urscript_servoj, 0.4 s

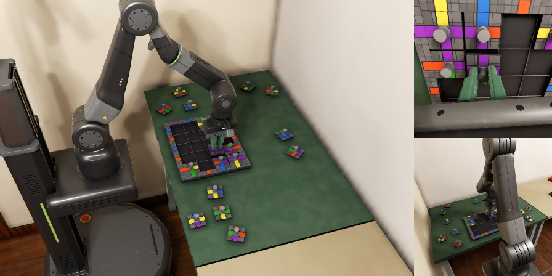R joints 4 34 98 4 52 77, 470 -79 50, -7 6 -100, -99 -12 6, 14. Torso joints 389. Base. Camera 143 -1078 1079, 20 70 -69, 96 -28 0
servoj([0.0645, 0.5917, 1.7099, 0.0737, 0.9143, 1.3452])
rq_move(222)
set_torso([0.389])
set_base([0.000, 0.000, 0.0000])

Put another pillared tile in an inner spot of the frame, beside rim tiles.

servoj([0.0722, 0.6166, 1.7085, 0.0854, 0.8917, 1.3280])
rq_move(234)
